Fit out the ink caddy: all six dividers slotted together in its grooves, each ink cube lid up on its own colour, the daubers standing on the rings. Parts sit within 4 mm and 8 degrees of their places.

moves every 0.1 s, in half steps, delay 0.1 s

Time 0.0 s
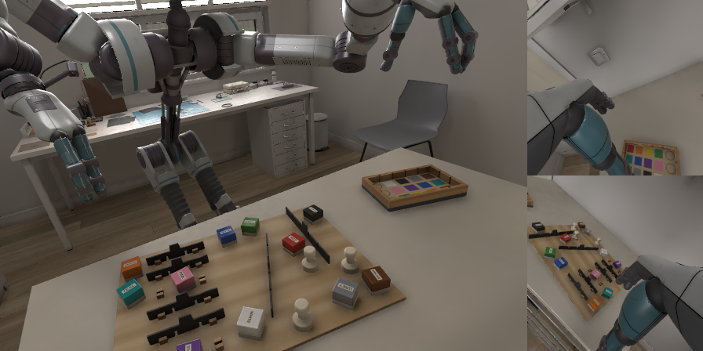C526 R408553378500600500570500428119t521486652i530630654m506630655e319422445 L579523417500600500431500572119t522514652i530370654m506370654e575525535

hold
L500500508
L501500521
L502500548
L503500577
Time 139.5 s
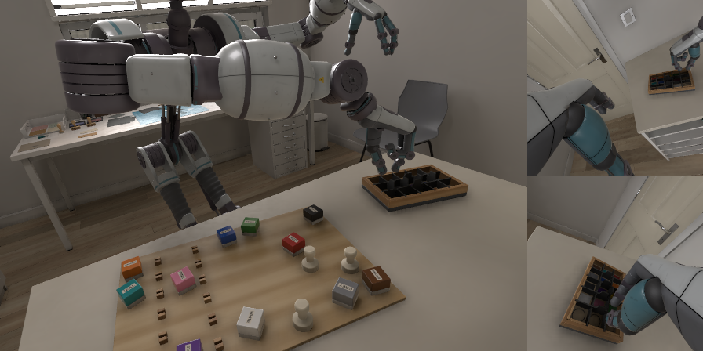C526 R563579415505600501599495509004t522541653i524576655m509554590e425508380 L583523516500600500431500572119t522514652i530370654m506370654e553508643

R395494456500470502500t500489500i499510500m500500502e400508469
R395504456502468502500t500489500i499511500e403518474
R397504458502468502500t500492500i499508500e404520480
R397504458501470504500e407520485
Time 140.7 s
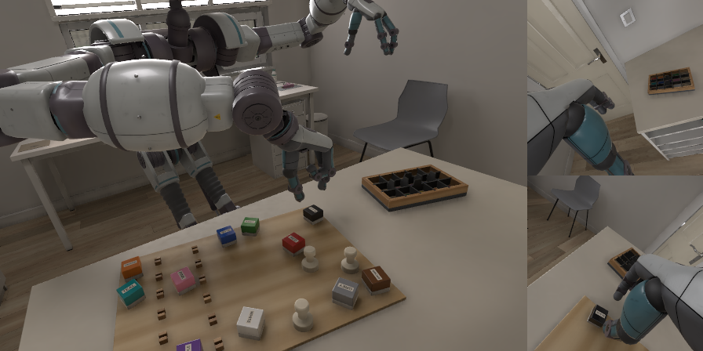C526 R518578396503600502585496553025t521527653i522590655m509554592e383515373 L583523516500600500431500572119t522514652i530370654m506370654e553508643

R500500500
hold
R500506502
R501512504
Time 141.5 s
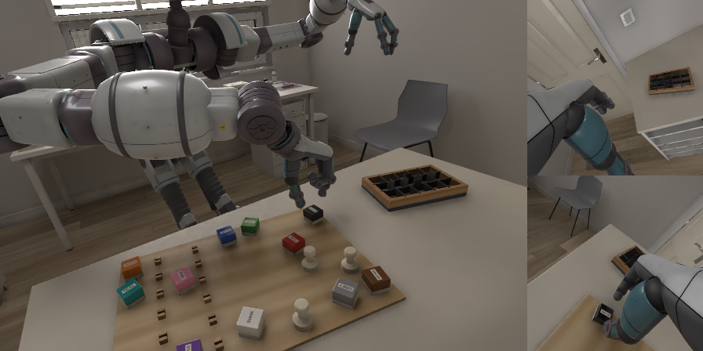C526 R519585398503600502584497553025t521527653i522590655m509554592e385518374 L583523516500600500431500572119t522514652i530370654m506370654e553508643

R500544502t500505500i500496500
R500534502t500507500i500494500
R500518500
R500508500t500505500i501494500
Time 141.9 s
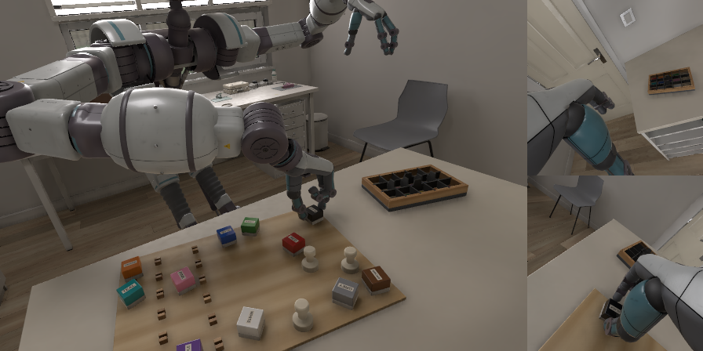C526 R519593399503600502584497553017t521532653i522585655m509554592e386521374 L583522516500600500431500572119t522514652i530370654m506370654e553508643

Rt500499500i500499500
Rt500503499i501496499m500500499
Rt501506498i501494498m500500496
hold
Ri500494499m500500496
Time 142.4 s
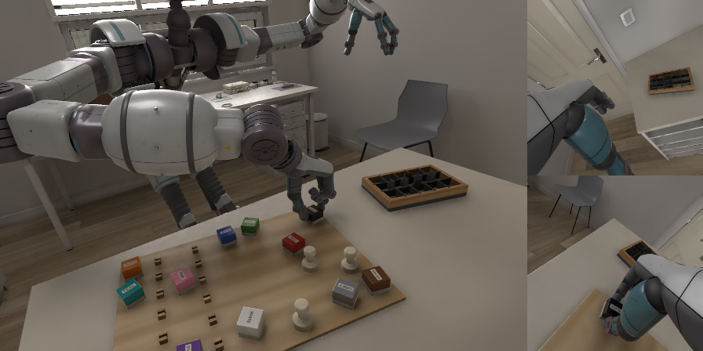C526 R519593399503600502584497553015t521533653i523583655m509554591e386521374 L583523516500600500431500572119t522514652i530370654m506370654e553508643

R500498500m500500496
R500486500m500500496
R502470500m500500496
R508440502
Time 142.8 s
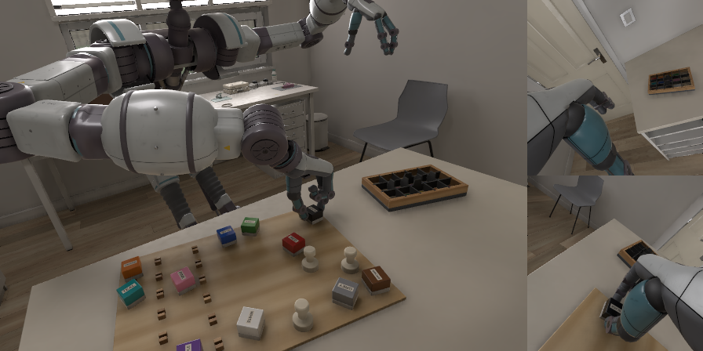C526 R519593399503600502584497553015t522533653i523583655m509554585e386521374 L583523516500600500431500572119t522514652i530370654m506370654e553508643

R519422508500502500500m500501497e517460498
R550428525500508500500e545458500
R583454543500514502500e579466503
R605480554500516502500e601478508
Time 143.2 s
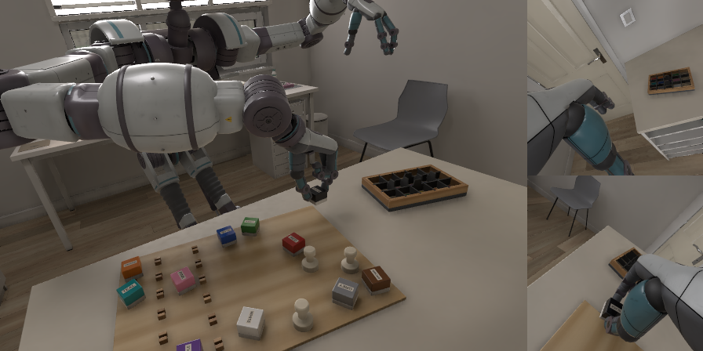C526 R523579400503600502586497551016t522533653i523583655m509555582e389515374 L582522516500600500431500572119t522514652i530370654m506370654e553508643

R611494556500516500500e606482513
R609498555500516498500e602484519
R607500555500518498500e603484525
R607500555498518498500e604486530
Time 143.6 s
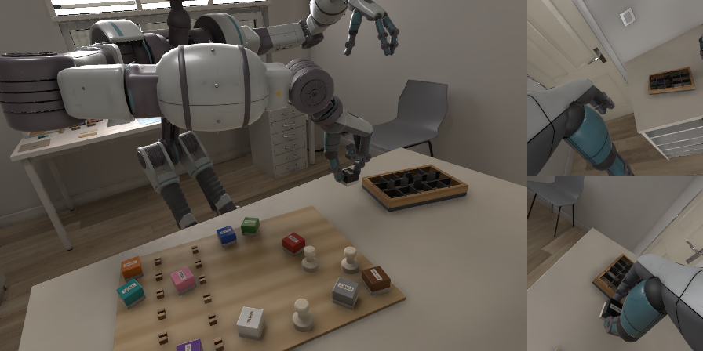C526 R547577413502600502592498540016t522533653i523583655m509555581e415510377 L583523516500600500431500572119t522514652i530370654m506370654e553508643

R609502555498518498500e605488534
R608504557498516498500e606488540
R609502553498516498500e602488546
R602504549498516498500e596494548
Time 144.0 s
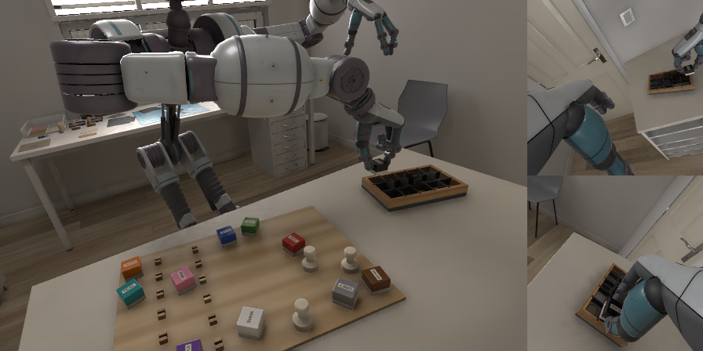C526 R569577424502600502596498529016t522533653i523583655m509555581e437507385 L583522516500600500431500572119t522514652i530370654m506370654e553508643

R586518546498516498500e582506545
R557524529e556506533
R528528514498504498500e527510516
R508518502
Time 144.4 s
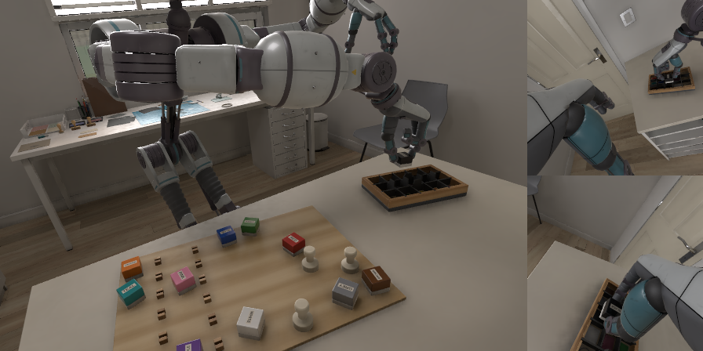C526 R583580432502600501598498521016t522533653i523583655m509555581e448508392 L583523516500600500431500572119t522514652i530370654m506370654e553508643

R500510500
hold
hold
hold
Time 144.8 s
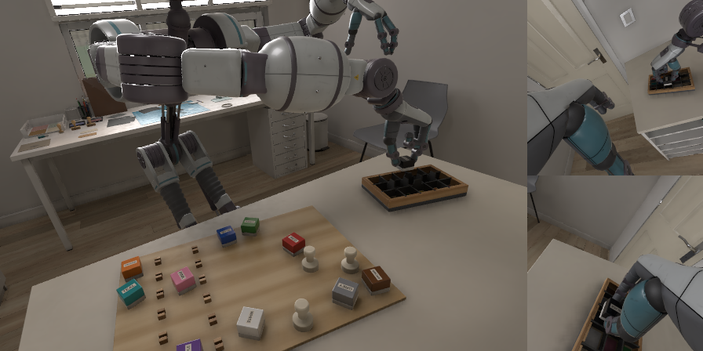C526 R584582432503600501598497520016t522533653i523583655m509555581e449509392 L582522516500600500431500572119t522514652i530370654m506370654e553508643

R500502500
R500504500500502498500
R500508502
R500510502
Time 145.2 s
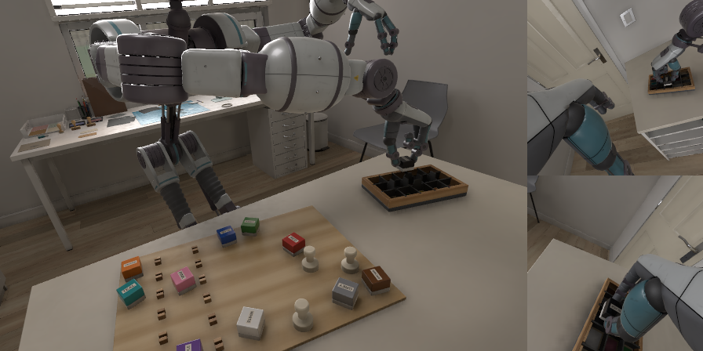C526 R584582432503600501598497520016t522533653i523583655m509555581e449509392 L583523516500600500431500572119t522514652i530370654m506370654e553508643

R500512502
R500512500
R500512500
R500510500
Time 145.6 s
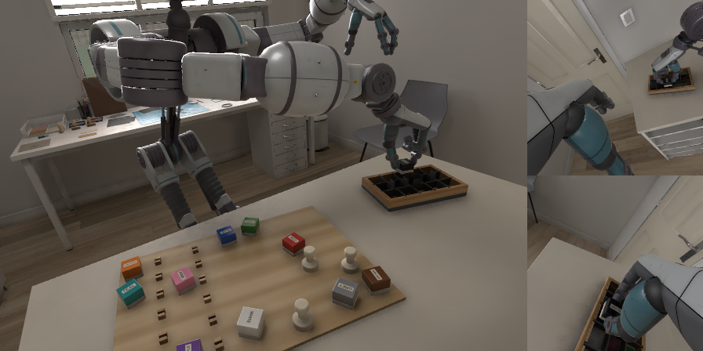C526 R584584432504600501598496520016t522533653i523583655m509555581e449511392 L583523516500600500431500572119t522514652i530370654m506370654e553508643

R500510500
R500512500
R500512500
R500510500
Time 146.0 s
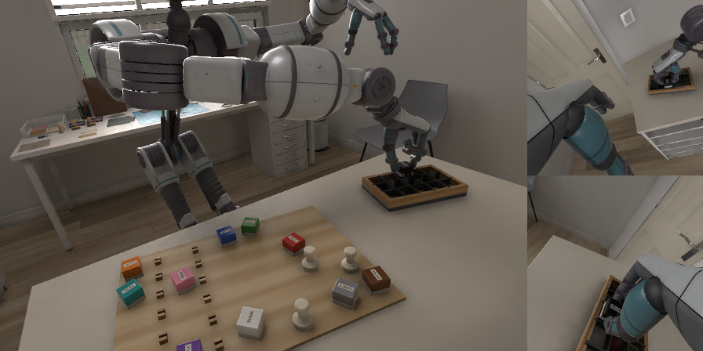C526 R584587432504600501598496520016t522533653i523583655m509555581e449513392 L583523516500600500431500572119t522514652i530370654m506370654e553508643

R500510500
R500510500
R500510500
R500508500
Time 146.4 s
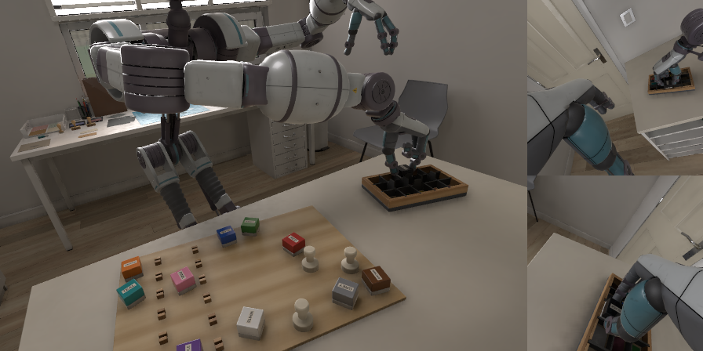C526 R584589432504600501598496520016t522533653i523583655m509555581e449514393 L583523516500600500431500572119t522514652i530370654m506370654e553508643

R500508500
hold
hold
hold
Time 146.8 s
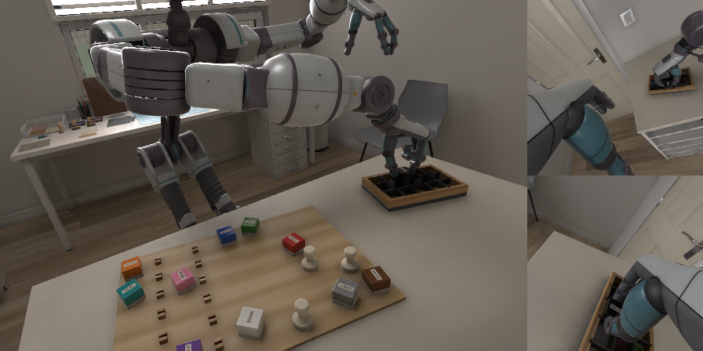C526 R584590432504600501598496520016t522533653i523583655m509555581e449514393 L583523516500600500431500572119t522514652i530370654m506370654e553508643

Rt500504499i501496499
R500502500t500501500i500498500
Rt500499500i500501500
hold
Rt500499500i500501500
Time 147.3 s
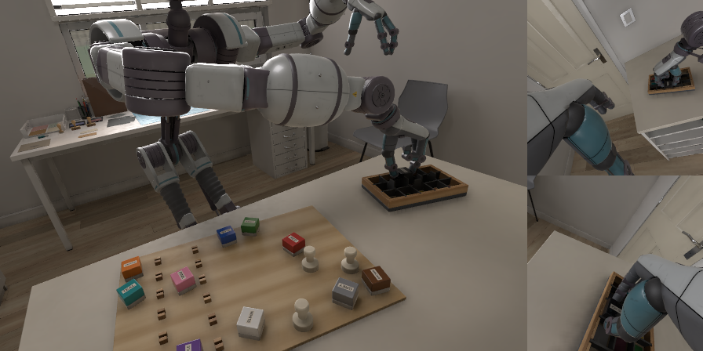C526 R584591432504600501598496520017t522532653i523584655m509555581e449515393 L583523516500600500431500572119t522514652i530370654m506370654e553508643

R500498500t500499500i500501500
R500486500t500497500i499503500e500486500
R497470497t500496500i499504500e497476497
R488446489i499504500m500499504e486466491
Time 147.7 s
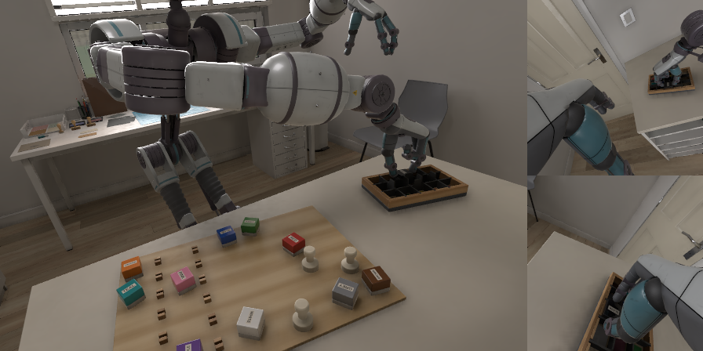C526 R584588432504600501598496520022t521529653i522587655m509555581e449512392 L583522516500600500431500572119t522514652i530370654m506370654e553508643

R473436475i500502500m500500507
R447446453500498500500t500499500m500500507
R421474431m500500507e418490455
R412492419502496500500m500499504e406500452
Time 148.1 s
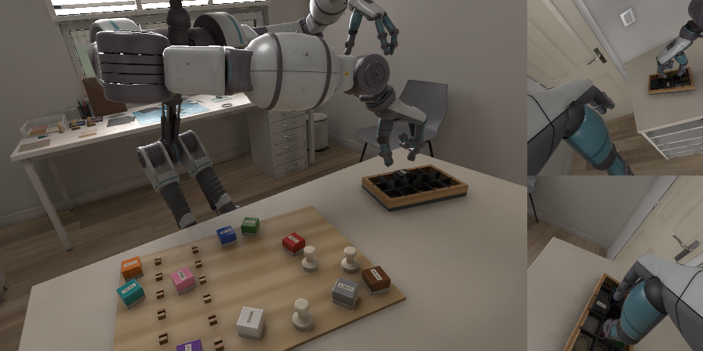C526 R577578426504600500598496520024t521527653i522590655m509555588e443508389 L583523517500600500431500572119t522514652i530370654m506370654e553508643

R410498416502496500500m500500503e403504458
R409502420502496502500e404510462
R409498420502496502500e405506468
R407506420502496502500e406512473
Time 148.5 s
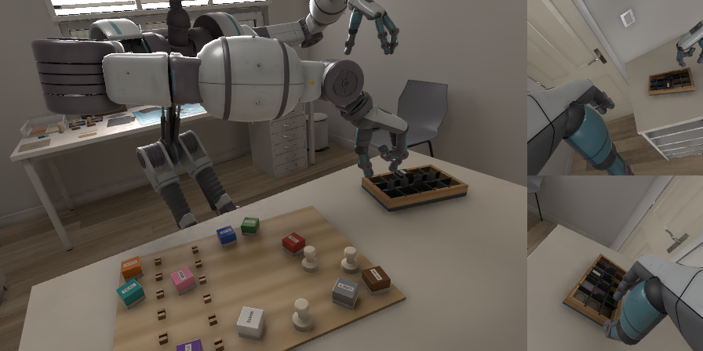C526 R556578407504600501597496523024t521527653i522590655m509554592e418509378 L582523516500600500431500572119t522514652i530370654m506370654e553509643

R412498417500496500500e409508477
R410506418500496502500e408514481
R409504420500496502500e409512486
R410498418502496502500e410510490
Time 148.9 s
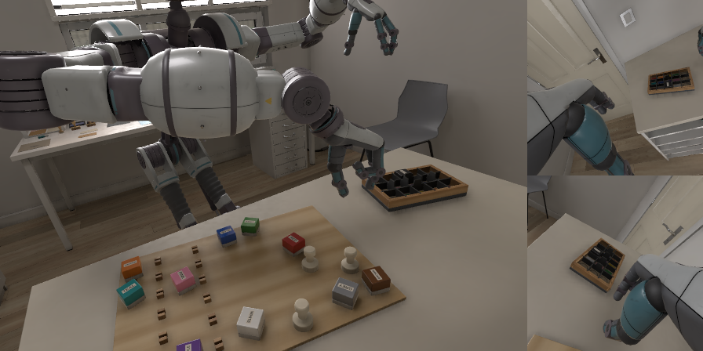C526 R538578391504600501597496526024t521527653i522590655m509554592e399511374 L583522516500600500431500572119t522514652i530370654m506370654e553508643

R409502420502496502500e415512493
R409502420e419512496
R412500419500496502500e424508499
R412500419500496502500e428508502
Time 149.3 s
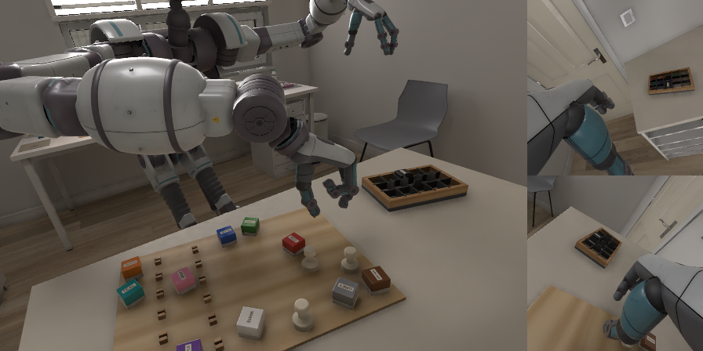C526 R520578374504600501596496528024t521527653i522590655m509554592e382513373 L583523516500600500431500572119t522514652i530370654m506370654e553508643

R412502419500496502500e429508505
R410504418500496502500e433508505
R410502418e439508507
R412500419502496502500e445506508
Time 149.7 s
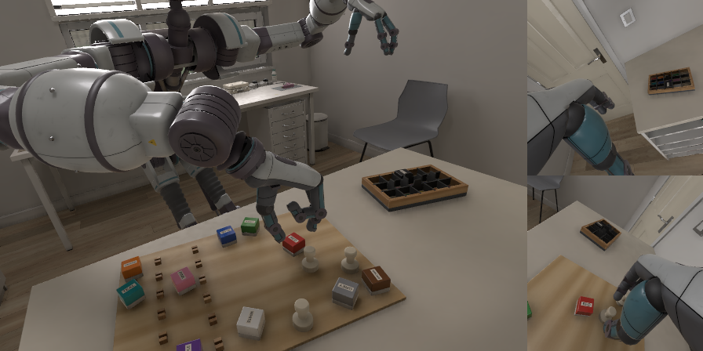C526 R504579360503600501595496531024t521527653i522590655m509554592e371514374 L583523516500600500431500572119t522514652i530370654m506370654e553508643

R411500421e449504509
R409504420500496502500e455504508
R410500418e457504509
R412500419500496500500e463500508
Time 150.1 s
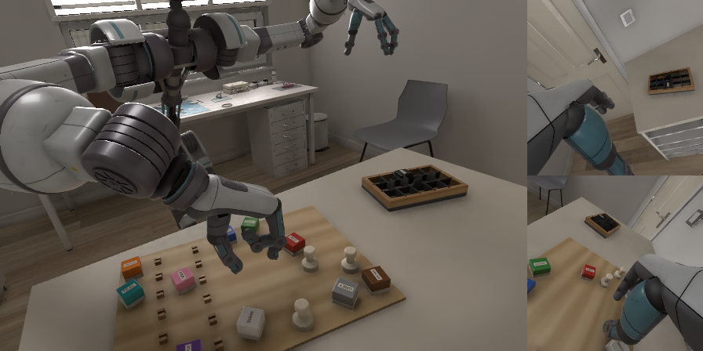C526 R484578342504600501594496534024t521527653i522590655m509554592e357516377 L583522516500600500431500572119t522514652i530370654m506370654e553508643

R409504420502496502500
R409500420500496502500
R411500421500496502500
R411502421500496502500e487500505
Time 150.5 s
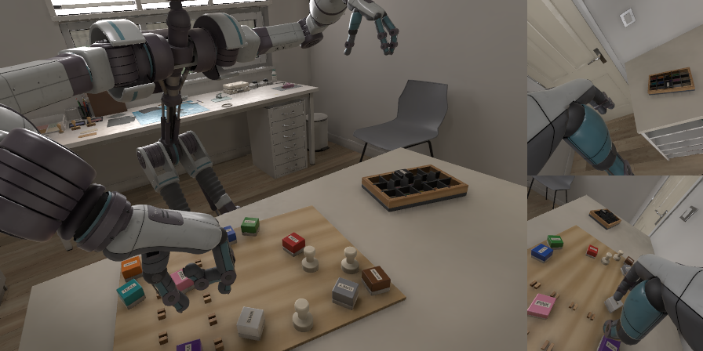C526 R465579325504600501593496536024t521527653i522590655m509554592e351517378 L583523516500600500431500572119t522514652i530370654m506370654e553508643

R411502421e496496499
R417502424500498502500e500498500
R425502432500496502500e509502496
R448498449
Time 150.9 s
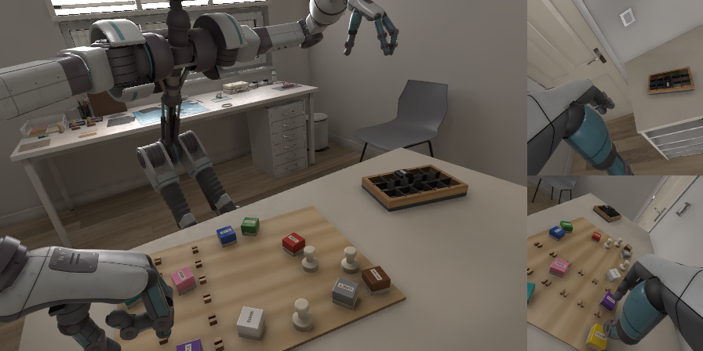C526 R450579312504600502592496538024t521527653i522590655m509554592e350517378 L583523516500600500431500572119t522514652i530370654m506370654e553508643

R466502470
R485500486
hold
hold
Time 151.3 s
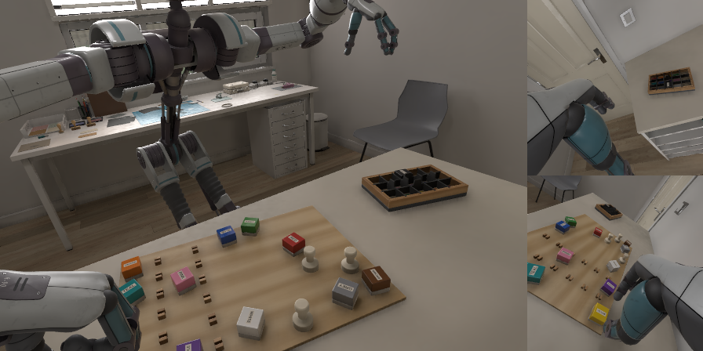C526 R444579306504600502592496539024t521527653i522590655m509554592e351517378 L583523516500600500431500572119t522514652i530370654m506370654e553508643

hold
hold
R503508503
R505516505500498502500
R508534512
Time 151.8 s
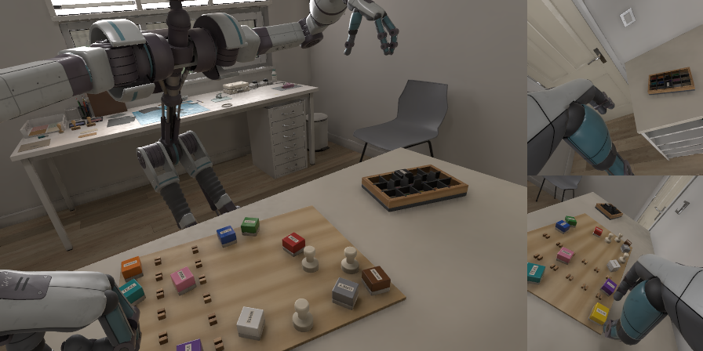C526 R444579306503600502592497539024t521527653i522590655m509554592e351517378 L583523516500600500431500572119t522514652i530370654m506370654e553508643

R511546515500498500500
R508552512
R505546505t500501501i500497500
R500536500t500504501i500494500
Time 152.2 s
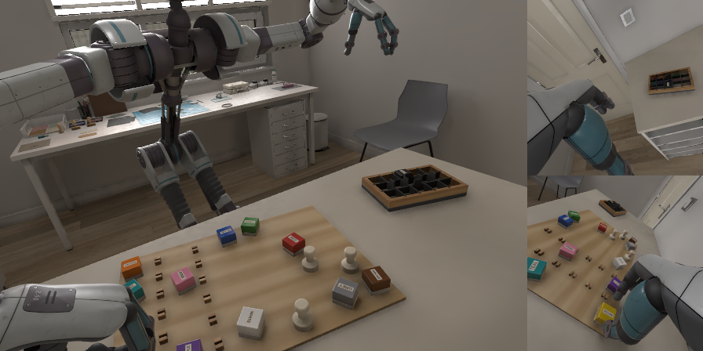C526 R446587309502600502591497540024t521527653i522590655m509554592e352520378 L583523516500600500431500572119t522514652i530370654m506370654e553508643

R500526500i500494500
R500512500t500506500i501494500
Rt500506500i501494500
R500500500t500502499i500498499
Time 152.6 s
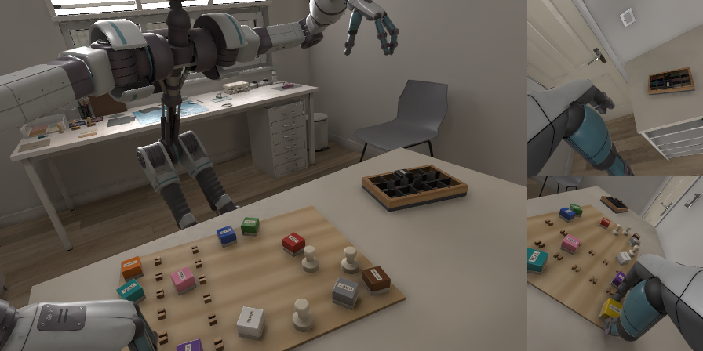C526 R446593309503600502591497540017t521531654i523584655m509554592e353523378 L583523516500600500431500572119t522514652i530370654m506370654e553508643

Rt500505499i500495499m500500499
R500502500500498500500t501507498i501493498m500499496
hold
Ri501493498m500500496
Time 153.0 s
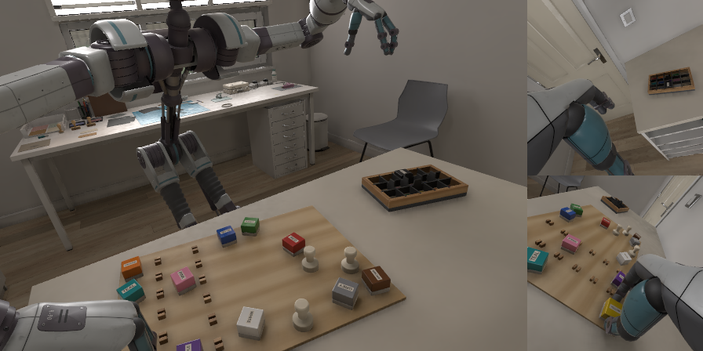C526 R446593309503600502591497541015t521532653i523582655m509554590e353523378 L583523516500600500431500572119t522514652i530370654m506370654e553508643

R500492500m500500496e498490502
R500480500i501493499m500500496e498484500
R504458501
R507434506m500500496
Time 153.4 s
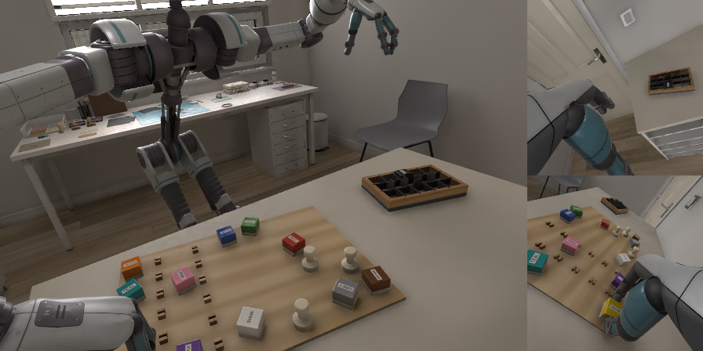C526 R446591309503600502591497541015t521532653i523582655m509554585e353521378 L583522516500600500431500572119t522514652i530370654m506370654e553508643

R527424518500502500500
R556438541500504500500
R583466562m500501498e507484497
R594484566500504500500e513488497
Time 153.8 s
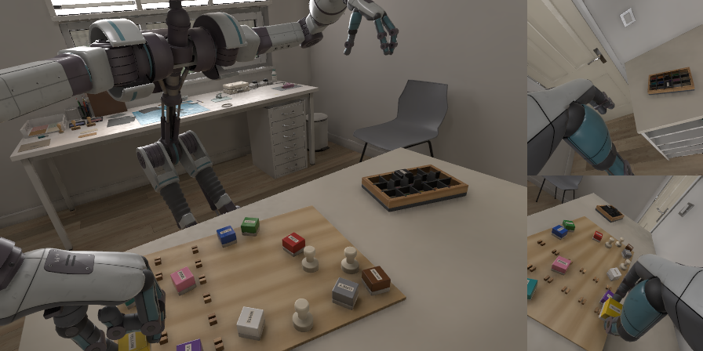C526 R453578314502600501592497540015t521532653i523582655m509554582e351517378 L582522516500600500431500572119t522514652i530370654m506370654e553508643

R596494567e519494496
R595500569500504498500e524498493
R595500571500504498500e533500491
R593500570500504498500e535500491
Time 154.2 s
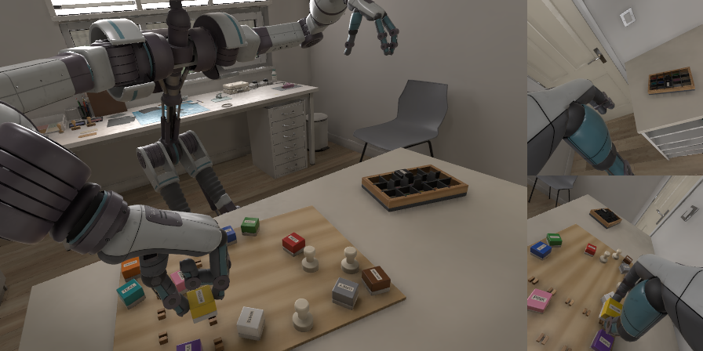C526 R473577328502600501593498537016t521532653i523582655m509555580e356516377 L583523516500600500431500572119t522514652i530370654m506370654e553508643

R595498569500504498500e539498492
R593504570500504498500e543498491
R595498569500504498500e551496491
R593500568500504498500e551496493
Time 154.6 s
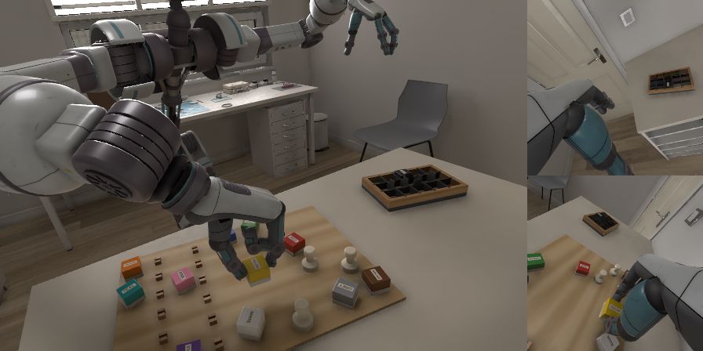C526 R492577342502600501594497534016t521532653i523582655m509555580e364515375 L583523516500600500431500572119t522514652i530370654m506370654e553508643

R595500571500504498500e559498493
R595500571e561496495
R595500569500504498500e564494496
R593502568e568494497
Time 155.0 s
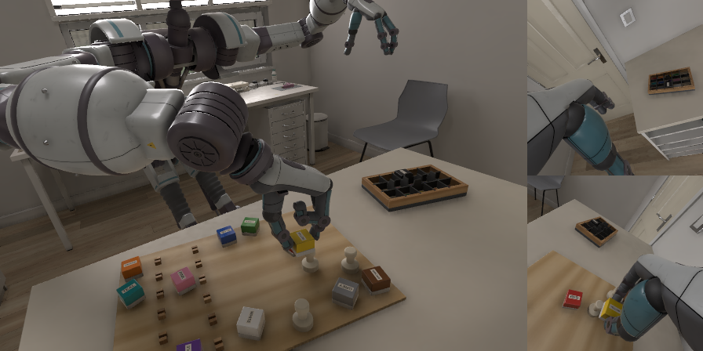C526 R511577356502600501595497532016t521532653i523582655m509555580e376514374 L583522516500600500431500572119t522514652i530370654m506370654e553508643

R593500570500504500500e572494500
R595498569498504500500e575492503
R595500571498504498500e577490505
R593502570500504498500e580492508
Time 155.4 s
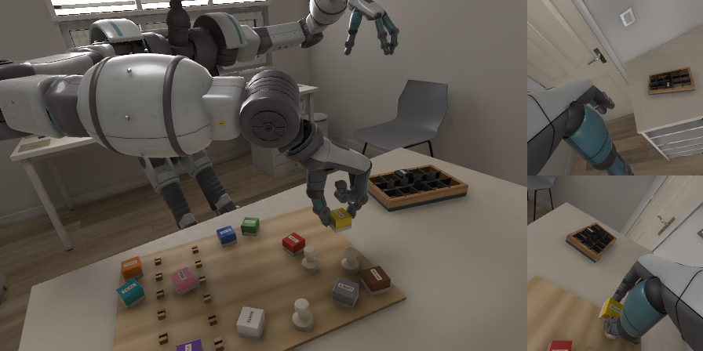C526 R532577372502600501596498529016t521532653i523582655m509555580e395512374 L583523516500600500431500572119t522514652i530370654m506370654e553508643

R593498568500504498500e584490511
R593498568498504500500e585492515
R593500568498504498500e588492518
R595498569498504498500e591490523
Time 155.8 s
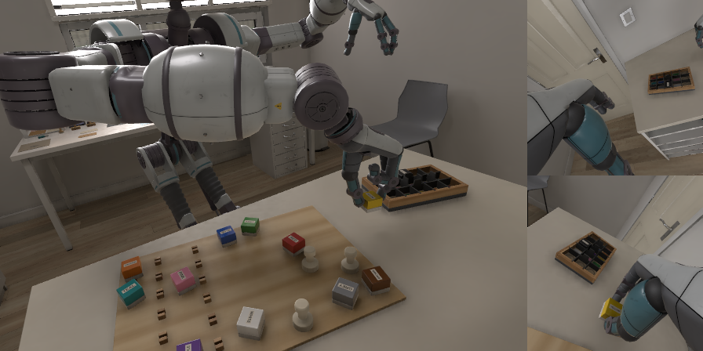C526 R549577384502600501596498526016t521532653i523582655m509555580e408511376 L583523516500600500431500572119t522514652i530370654m506370654e553509643

R593502570500504498500e590492526
R595500569498504498500e589490532
R595498569498504498500e590492537
R595498569498504500500e595498542
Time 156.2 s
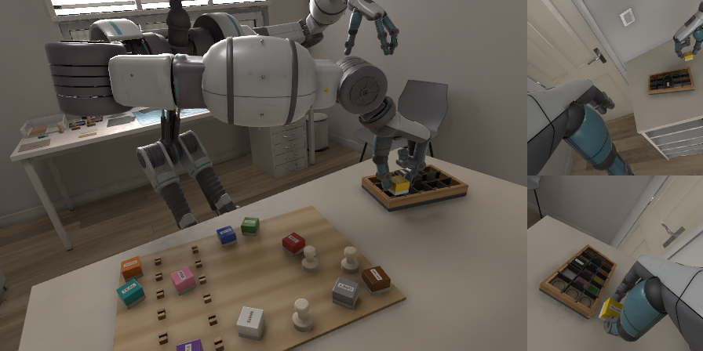C526 R568577398503600501597497524016t521532653i523582655m509555580e427509381 L583522516500600500431500572119t522514652i530370654m506370654e553508643

R590506565500504500500e588500544
R583512560500504498500e581504543
R562518545
R532528524498502498500
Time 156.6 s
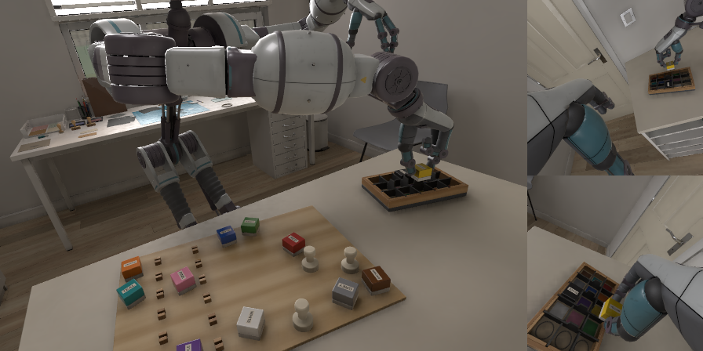C526 R586578411502600502598497521016t521532653i523582655m509555580e445509390 L583523516500600500431500572119t522514652i530370654m506370654e553508643

R511520505
hold
hold
hold
